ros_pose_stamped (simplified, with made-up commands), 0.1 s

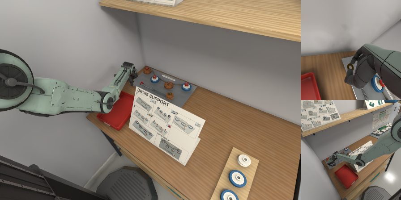R 668 330 62, 0 0 -100, 74 67 0, 12, tips 23 34 129, 24 76 131, 8 54 79, -13 51 70. Base. Camera 123 -403 855, 45 47 -76, 62 -77 -10
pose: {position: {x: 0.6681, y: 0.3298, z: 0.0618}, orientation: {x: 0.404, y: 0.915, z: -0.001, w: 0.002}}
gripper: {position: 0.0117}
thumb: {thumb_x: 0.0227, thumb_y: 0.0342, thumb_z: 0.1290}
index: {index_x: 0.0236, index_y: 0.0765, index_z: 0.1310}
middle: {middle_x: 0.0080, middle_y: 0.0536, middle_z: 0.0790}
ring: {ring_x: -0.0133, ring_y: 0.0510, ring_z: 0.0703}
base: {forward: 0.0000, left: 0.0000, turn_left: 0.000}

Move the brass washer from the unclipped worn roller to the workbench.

pose: {position: {x: 0.6455, y: 0.3581, z: 0.0386}, orientation: {x: 0.364, y: 0.931, z: -0.002, w: -0.002}}
gripper: {position: 0.0000}
thumb: {thumb_x: 0.0225, thumb_y: 0.0371, thumb_z: 0.1279}
index: {index_x: 0.0238, index_y: 0.0716, index_z: 0.1293}
middle: {middle_x: 0.0080, middle_y: 0.0536, middle_z: 0.0793}
ring: {ring_x: -0.0133, ring_y: 0.0510, ring_z: 0.0706}
